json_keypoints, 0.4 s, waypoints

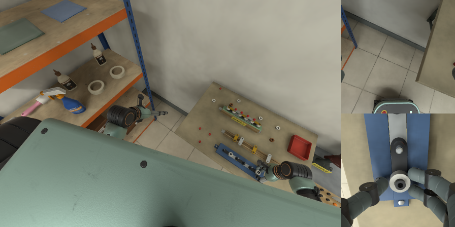R 284 -450 896, 2 0 -100, 94 -34 2, 23, tips 0 -20 146, 12 20 147, -12 20 147. L 393 204 1095, 60 -17 -78, -2 -98 20, 126, tips 0 75 145, 12 -74 147, -12 -74 147. Base. Camera 112 17 1687, 44 13 -89, 29 -96 0
{"right": {"points": [282.3, -449.7, 1016.0, 264.1, -442.8, 895.6, 304.7, -457.3, 896.4], "thumb": [0.0, -20.4, 146.0], "index": [11.5, 19.7, 146.6], "middle": [-11.5, 19.8, 146.7]}, "left": {"points": [320.9, 224.1, 1188.8, 391.6, 132.0, 1109.6, 394.3, 275.1, 1080.4], "thumb": [0.0, 75.1, 145.4], "index": [11.5, -74.1, 146.5], "middle": [-11.5, -74.1, 146.5]}, "base": [0.0, 0.0, 0.000]}

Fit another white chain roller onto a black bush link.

{"right": {"points": [282.1, -449.5, 1016.1, 259.9, -441.2, 895.7, 308.6, -458.6, 896.6], "thumb": [0.0, -25.3, 146.0], "index": [11.5, 23.6, 146.6], "middle": [-11.5, 23.8, 146.7]}, "left": {"points": [321.0, 224.2, 1188.8, 391.6, 132.0, 1109.7, 394.3, 275.1, 1080.3]}, "base": [0.0, 0.1, 0.000]}
